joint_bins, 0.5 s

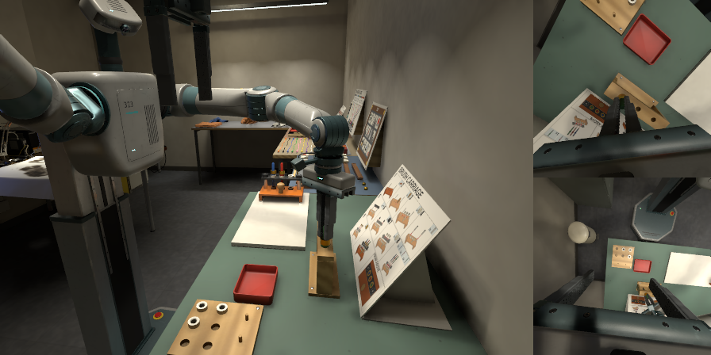R joints 135 58 -101 110 -58 108 -125, 463 -348 512, 0 0 -100, 0 100 0, 128. L joints 90 -12 -102 46 98 -81 104, 698 -142 161, 0 0 -100, -74 67 0, 11. Torso joints 760. Base. Camera 698 -831 528, -20 93 -30, 98 20 -3

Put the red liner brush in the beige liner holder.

128 128 128 128 128 128 128 255 128 128 128 127 128 127 127 57 128 128 128 128
